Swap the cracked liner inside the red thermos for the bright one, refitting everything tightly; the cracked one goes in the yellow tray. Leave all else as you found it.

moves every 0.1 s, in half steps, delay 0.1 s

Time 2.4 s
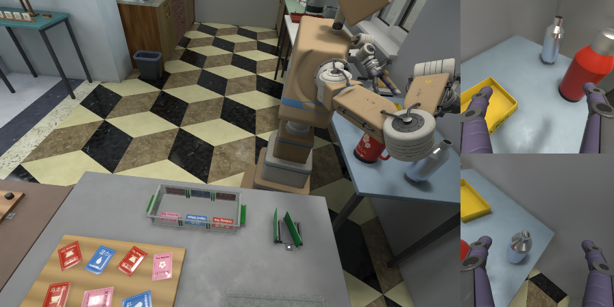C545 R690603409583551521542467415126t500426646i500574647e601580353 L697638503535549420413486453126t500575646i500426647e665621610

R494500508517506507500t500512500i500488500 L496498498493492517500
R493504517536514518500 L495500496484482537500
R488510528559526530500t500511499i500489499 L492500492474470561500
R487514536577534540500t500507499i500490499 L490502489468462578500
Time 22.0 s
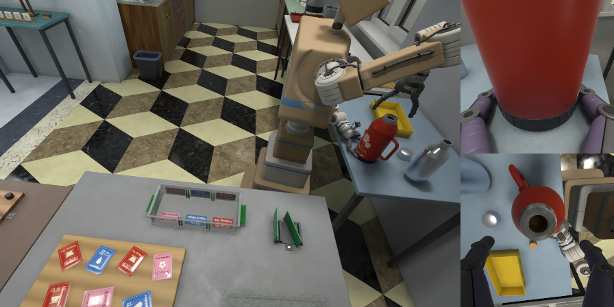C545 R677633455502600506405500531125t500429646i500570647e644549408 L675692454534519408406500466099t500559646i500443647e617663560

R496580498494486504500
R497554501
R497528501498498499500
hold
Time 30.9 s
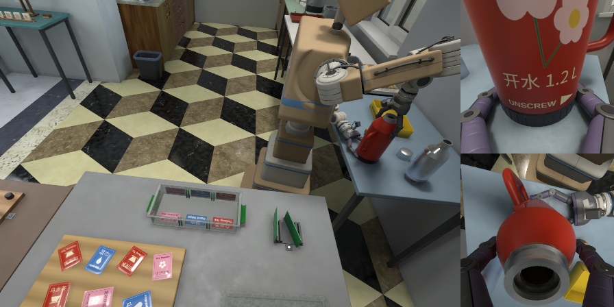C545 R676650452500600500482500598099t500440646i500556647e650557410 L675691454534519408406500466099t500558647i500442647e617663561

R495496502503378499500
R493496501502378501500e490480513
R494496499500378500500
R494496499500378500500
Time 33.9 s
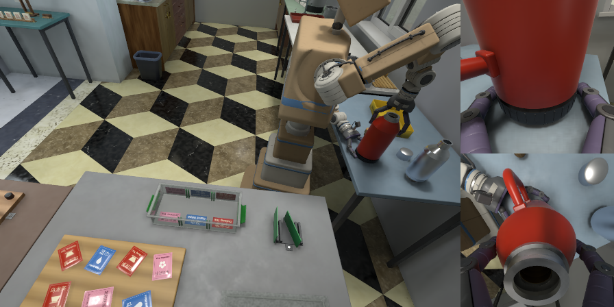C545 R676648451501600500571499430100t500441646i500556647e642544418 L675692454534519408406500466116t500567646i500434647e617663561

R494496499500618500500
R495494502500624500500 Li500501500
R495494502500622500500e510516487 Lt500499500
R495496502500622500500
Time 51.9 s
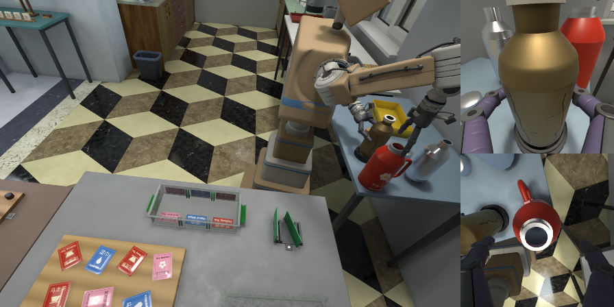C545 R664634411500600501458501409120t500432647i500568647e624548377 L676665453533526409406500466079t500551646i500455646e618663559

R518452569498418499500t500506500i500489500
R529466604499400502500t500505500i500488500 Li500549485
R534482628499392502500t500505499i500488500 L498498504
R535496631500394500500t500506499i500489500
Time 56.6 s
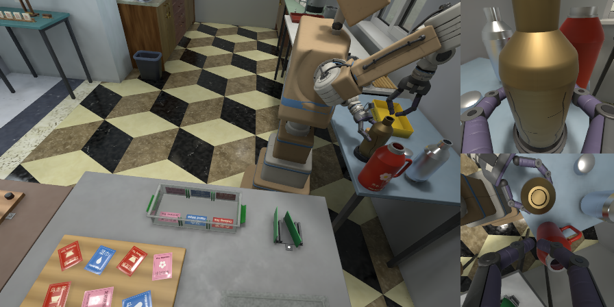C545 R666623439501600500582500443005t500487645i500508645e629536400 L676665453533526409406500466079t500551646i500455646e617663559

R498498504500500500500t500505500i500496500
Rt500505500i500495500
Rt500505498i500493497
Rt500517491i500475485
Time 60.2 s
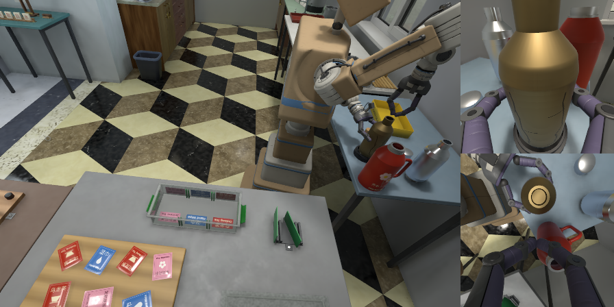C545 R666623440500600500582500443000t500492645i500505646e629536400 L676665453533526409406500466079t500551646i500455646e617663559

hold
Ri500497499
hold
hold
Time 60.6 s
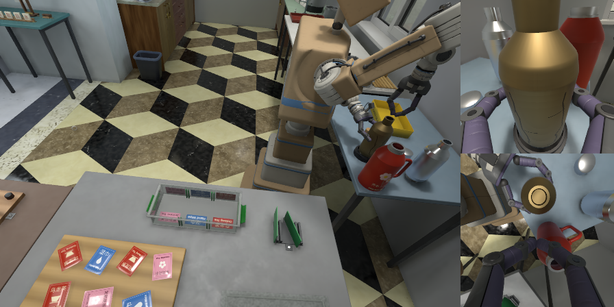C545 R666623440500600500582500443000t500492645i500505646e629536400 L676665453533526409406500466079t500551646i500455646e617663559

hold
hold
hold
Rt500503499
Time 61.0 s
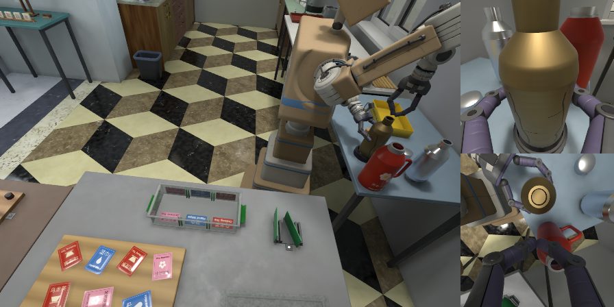C545 R666623440500600500582500443000t500492645i500505646e629536400 L676665453533526409406500466079t500551646i500455646e617663559

hold
hold
hold
hold
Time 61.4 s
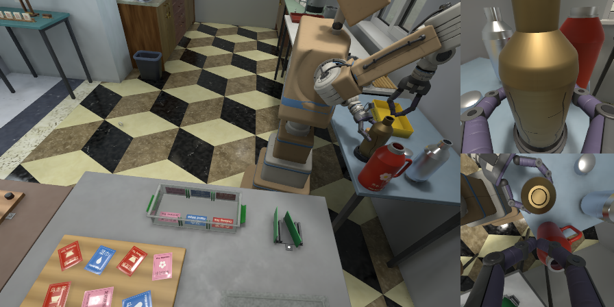C545 R666623439500600500582500443000t500492645i500506646e629536400 L676665453533526409406500466079t500551646i500455646e617663559

hold
hold
hold
hold
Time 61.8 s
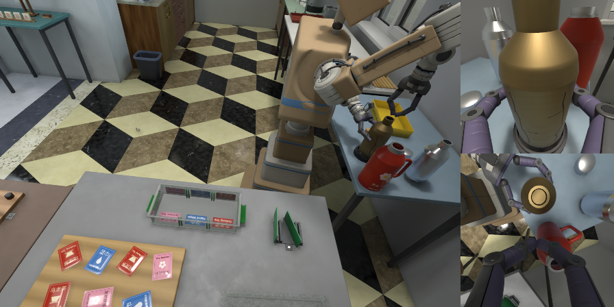C545 R666623439500600500582500443000t500492645i500506646e629536400 L676665453533526409406500466079t500551646i500455646e617663559

hold
hold
hold
hold
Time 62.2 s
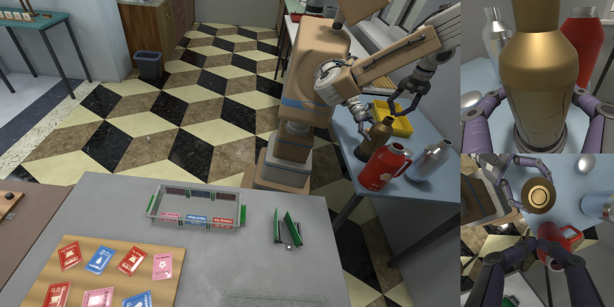C545 R666623439500600500582500443000t500492645i500506646e629536400 L676665453533526409406500466079t500551646i500455646e617663559

hold
Rt500502499
hold
hold
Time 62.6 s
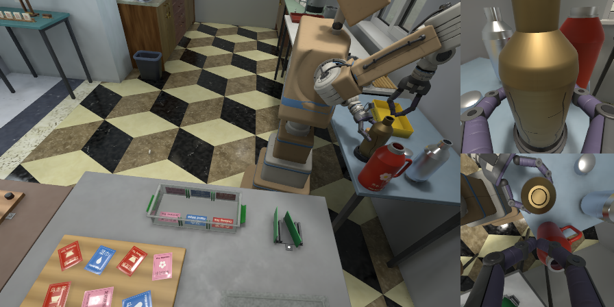C545 R666623440500600500582500443000t500492645i500506646e629536400 L676665453533526409406500466079t500551646i500455646e617663559

hold
hold
hold
hold
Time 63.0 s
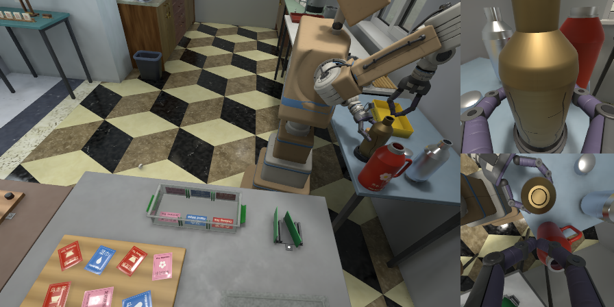C545 R666623440500600500582500443000t500492645i500505646e629536400 L676665453533526409406500466079t500551646i500455646e617663559

hold
hold
hold
hold
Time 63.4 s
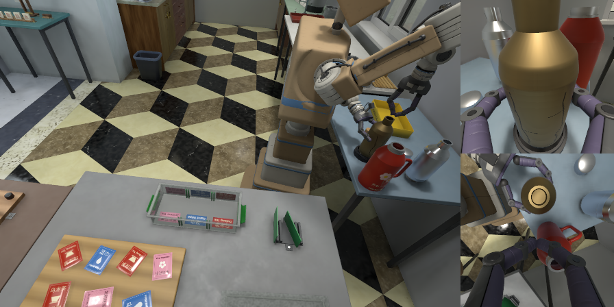C545 R666623440500600500582500443000t500492645i500505646e629536400 L676665453533526409406500466079t500551646i500455646e617663559

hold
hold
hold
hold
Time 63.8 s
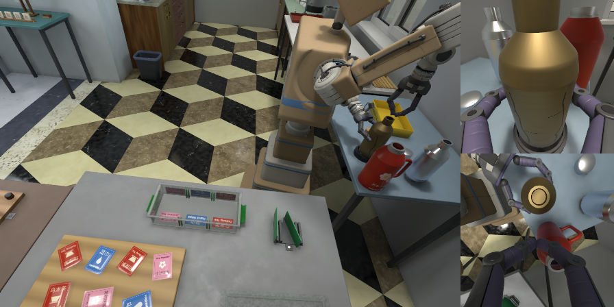C545 R666623439500600500582500443000t500492645i500505646e629536400 L676665453533526409406500466079t500551646i500455646e617663559

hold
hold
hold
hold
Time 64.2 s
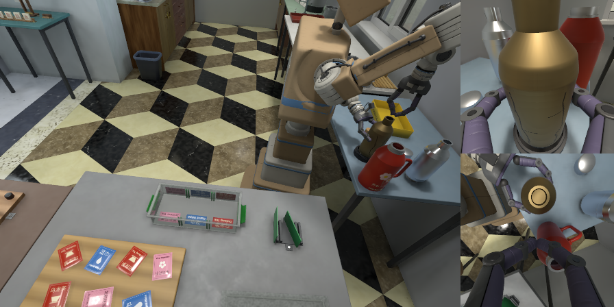C545 R666623439500600500582500443000t500492645i500505646e629536400 L676665453533526409406500466079t500551646i500455646e617663559

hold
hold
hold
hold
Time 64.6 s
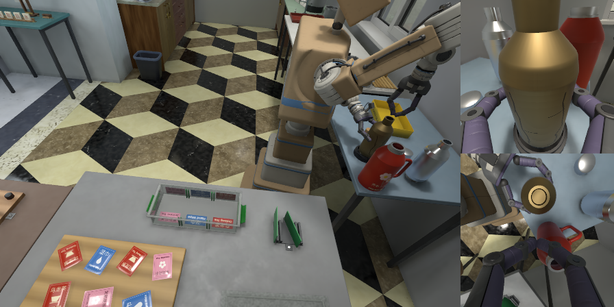C545 R666623440500600500582500443000t500492645i500505646e629536400 L676665453533526409406500466079t500551646i500455646e617663559

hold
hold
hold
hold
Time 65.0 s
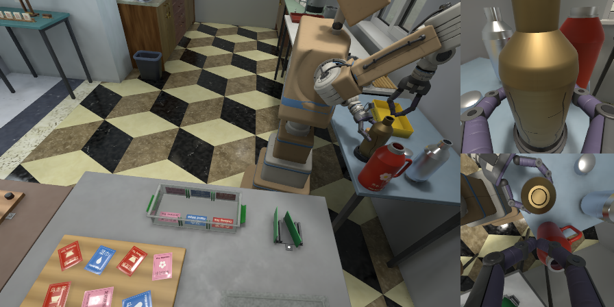C545 R666623440500600500582500443000t500492645i500505646e629536400 L676665453533526409406500466079t500551646i500455646e617663559

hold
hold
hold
Ri500496498
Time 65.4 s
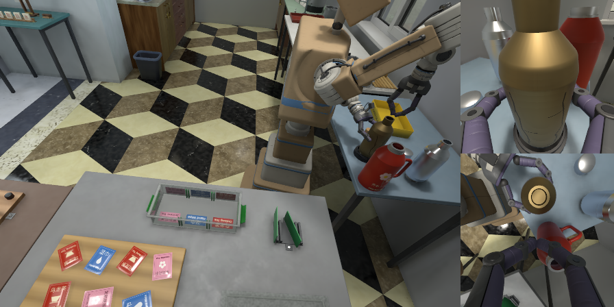C545 R666623439500600500582500443000t500492645i500505646e629536400 L676665453533526409406500466079t500551646i500455646e617663559

hold
hold
hold
hold
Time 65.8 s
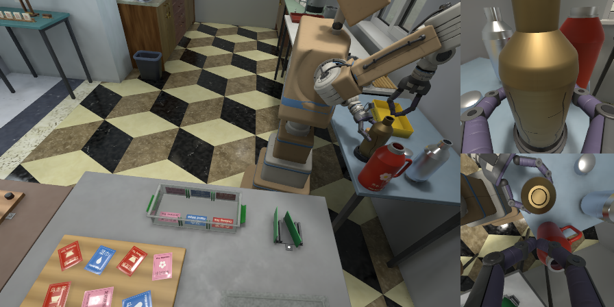C545 R666623439500600500582500443000t500492645i500505646e629536400 L676665453533526409406500466079t500551646i500455646e617663559

Ri500497499
hold
hold
hold
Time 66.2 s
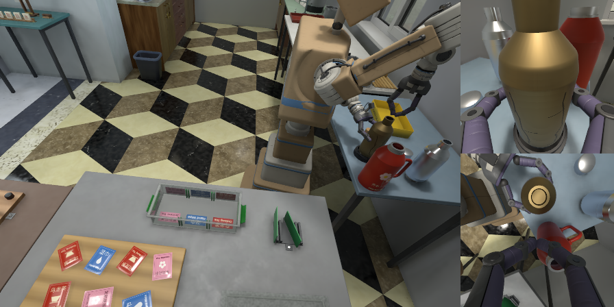C545 R666623439500600500582500443000t500492645i500505646e629536400 L676665453533526409406500466079t500551646i500455646e617663559

hold
hold
R478498490495514507500t500499500i500500499
R456500476489528515500t500485502i500515502
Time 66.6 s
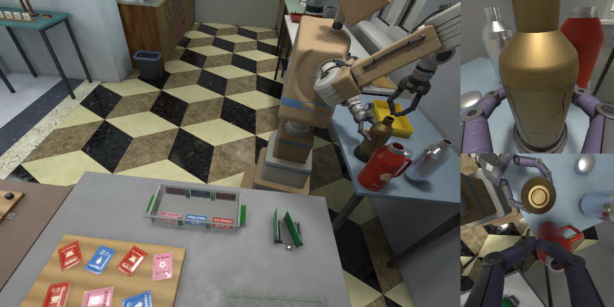C545 R666623439500600500582500442000t500492645i500505646e629536400 L676665453533526409406500466079t500551646i500455646e617663559

R430502461481544524500t500470502i500532502
R412506451478554532500t500468500i500536501
R403514447477562534500i500526499
R398522445478564536500
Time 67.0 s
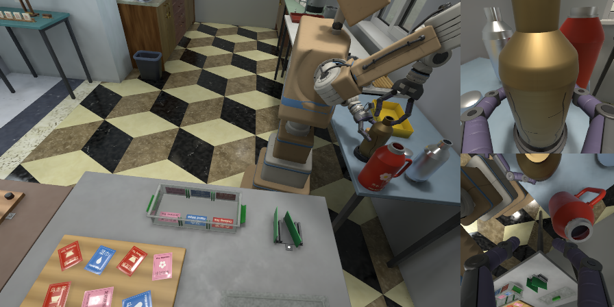C545 R651624431481598490559504419056t500462647i500535648e628536399 L676665453533526409406500466079t500551646i500455646e617663559

R395534446481562540500
R390544446484562541500t500500501i500501499
R393556449488560538500t500501501e501562422
R396564453492556538500t500501500e494572419
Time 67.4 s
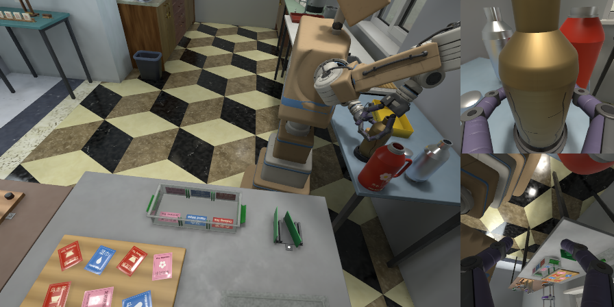C545 R630632420452588494518503402069t500457646i500542646e629543388 L676665453533526409406500466079t500551646i500455646e618663559

R416556463495544531500
R440540476498530521500
R471518492498514510500
R489504500
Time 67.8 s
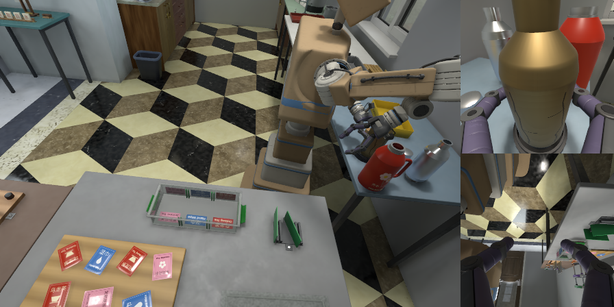C545 R614642413436577507489501401068t500458646i500542646e627556373 L676665453533526409406500466079t500551646i500455646e617663559

hold
hold
L499478502
L499456502
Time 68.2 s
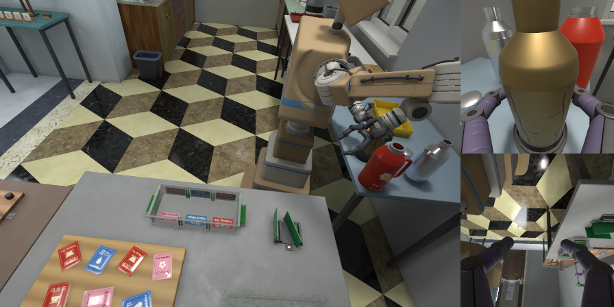C545 R613642413436576507489500401068t500458646i500542646e627557373 L676665453533526409406500466079t500551646i500455646e617663559

L499432502
L503420508
L531428533
L562446562500498500500
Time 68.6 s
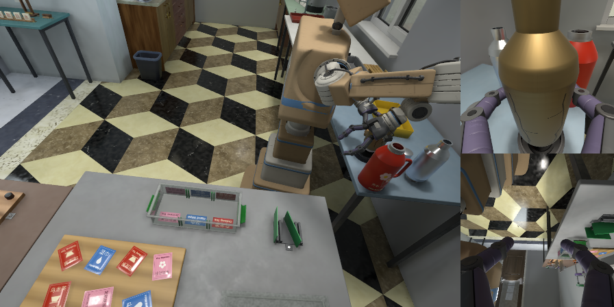C545 R613642413436576507489500401068t500458646i500542646e627557373 L677652454533526409406500466079t500551646i500455646e621663557

L584472582500496500500
L591488587500496500500
L590494589498496499500
L589496587
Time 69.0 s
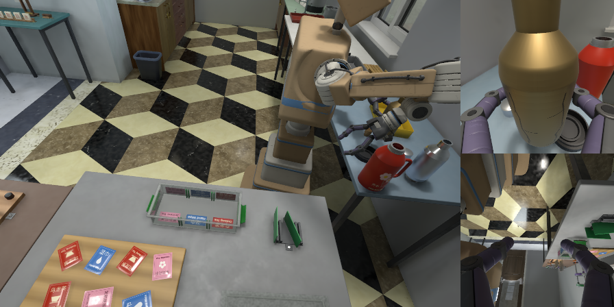C545 R614642413436576507489500401068t500458646i500542646e627557373 L694647470535526410407500463079t500551646i500455646e640660569

L592498590500496500500
L593496588
L591496587500494500500
L589496587501494498500
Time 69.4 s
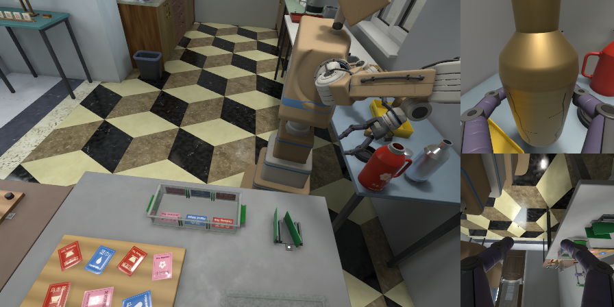C545 R614642413436576507489500401068t500458646i500542646e626557373 L713647488537526411408500461079t500551646i500455646e650653583

L589498587501494498500
L584496582
L566496564500496500500
L547496547
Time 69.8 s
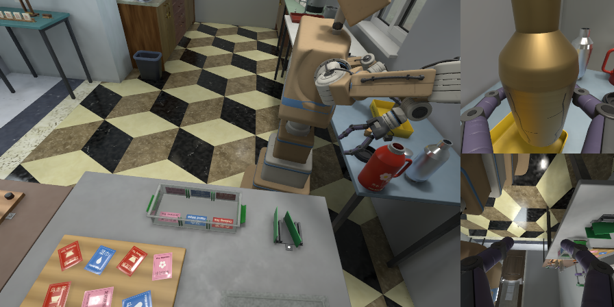C545 R614642413436576507489500401068t500458646i500542646e626557373 L731647505540526412409500459079t500551646i500455646e657646591

L523496523
hold
hold
L496498498
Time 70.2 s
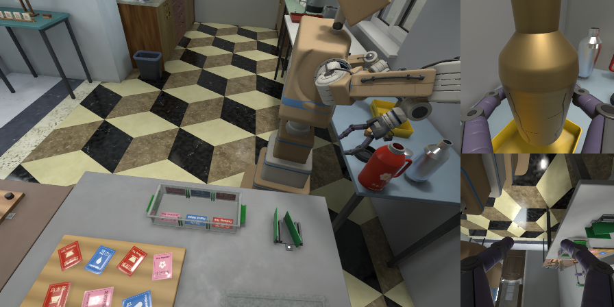C545 R614642413436576507489500401068t500458646i500542646e626557373 L736647509541526412409500458079t500551646i500455646e659643593

L496500498
L498516499
L498536499502500501500
L498556499
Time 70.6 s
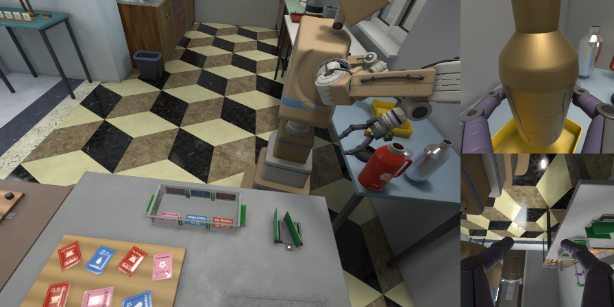C545 R614642413436576507489500401068t500458646i500542646e626557373 L736649509541526412409500458079t500551646i500455646e659644593

L498562499
L498554499
L498538499
L498528499501500503500
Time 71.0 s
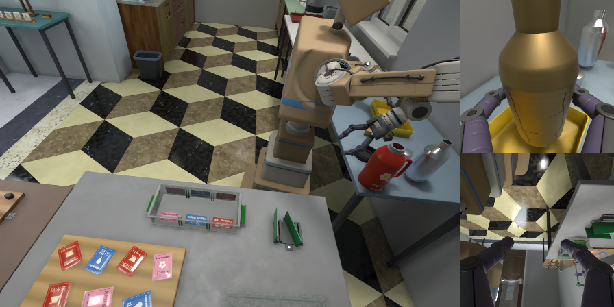C545 R614642413436576507489500401068t500458646i500542646e626557373 L736661509541526413409500458079t500551646i500455646e657646591

L497520501
hold
L497502501
hold
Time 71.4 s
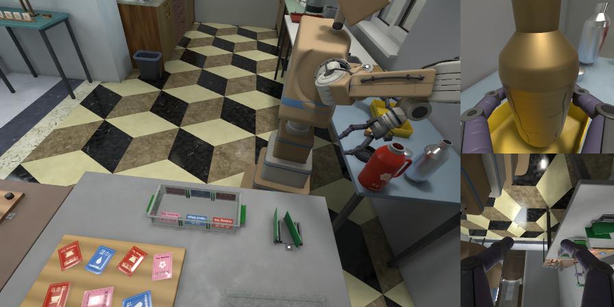C545 R613642413436577507489500401068t500458646i500542646e626557373 L736665509541527413409499458079t500551646i500455646e656647590

hold
Lt500474497i500538492
L496498498t500491500i500513499
Lt500501500i500499500
Lt500503500i500497500
L497498503t500505500i500496500
